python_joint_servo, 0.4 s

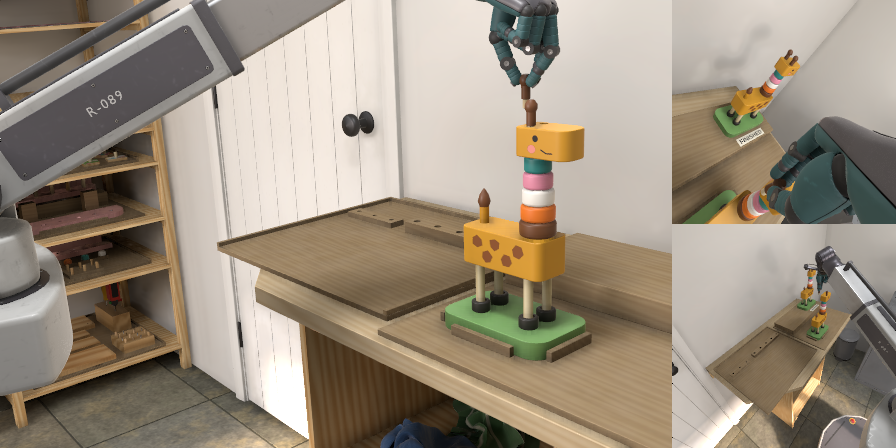R joints 13 115 176 -24 -87 39, 703 -211 342, 0 1 -100, 56 -83 0, 6, tips 16 37 122, 23 57 122, 6 59 124, -8 29 64, -17 31 57. Torso joints 623. Base. Camera 102 -1016 447, 37 89 -27, 91 -40 -6
arm.servo_j([0.219, 2.012, 0.176, -0.422, -1.517, 0.676])
arm.gripper.move(0.006)
arm.move_thumb(0.016, 0.037, 0.122)
arm.move_index(0.023, 0.057, 0.122)
arm.move_middle(0.006, 0.059, 0.124)
arm.move_ring(-0.008, 0.029, 0.064)
arm.move_little(-0.017, 0.031, 0.057)
torso.move(0.623)
base.move(0.000, 0.000, 0.000)

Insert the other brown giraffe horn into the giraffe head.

arm.servo_j([0.269, 1.999, 0.182, -0.436, -1.507, 0.688])
arm.gripper.move(0.000)
arm.move_thumb(0.012, 0.046, 0.119)
arm.move_index(0.023, 0.056, 0.122)
arm.move_middle(0.006, 0.049, 0.120)
arm.move_ring(-0.009, 0.029, 0.063)
